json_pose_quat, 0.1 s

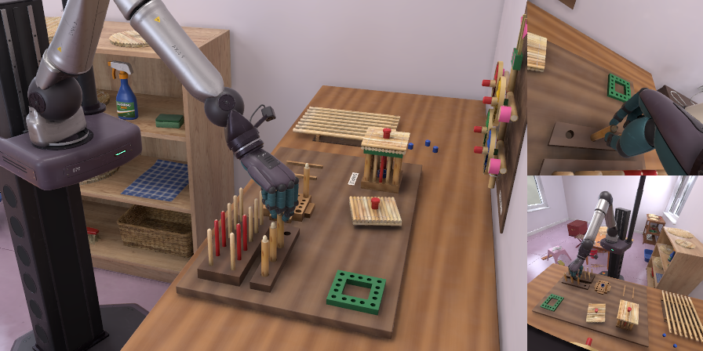R 620 124 111, 5 0 -100, 100 4 5, 2, tips 15 34 124, 16 58 125, 7 44 72, -10 41 64, -21 39 58. Base. Camera 1224 -633 684, -58 68 -45, 76 65 0
{"arm": {"position": [0.620, 0.124, 0.111], "rotation": [0.018, 0.691, 0.722, 0.020], "gripper": 0.002, "thumb": [0.015, 0.034, 0.124], "index": [0.016, 0.058, 0.125], "middle": [0.007, 0.044, 0.072], "ring": [-0.010, 0.041, 0.064], "little": [-0.021, 0.039, 0.058]}, "base": [0.000, 0.000, 0.000]}

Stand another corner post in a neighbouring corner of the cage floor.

{"arm": {"position": [0.619, 0.125, 0.125], "gripper": 0.000, "thumb": [0.016, 0.045, 0.121], "index": [0.018, 0.049, 0.122], "middle": [0.007, 0.044, 0.069], "ring": [-0.010, 0.041, 0.061], "little": [-0.020, 0.039, 0.056]}}
